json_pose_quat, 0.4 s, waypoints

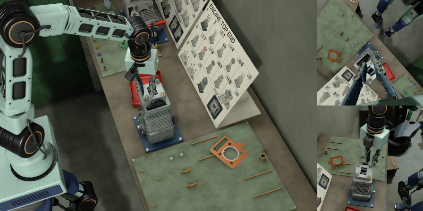R 443 113 274, 1 -1 -100, -89 46 -1, 23. Base. Camera 258 -830 1469, 14 58 -80, 95 -31 -7
{"arm": {"position": [0.443, 0.113, 0.274], "rotation": [0.001, -0.519, 0.855, -0.004], "gripper": 0.023}, "base": [0.000, 0.000, 0.000]}

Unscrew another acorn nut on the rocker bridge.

{"arm": {"position": [0.441, 0.118, 0.252], "rotation": [0.000, -0.502, 0.865, 0.001], "gripper": 0.000}}
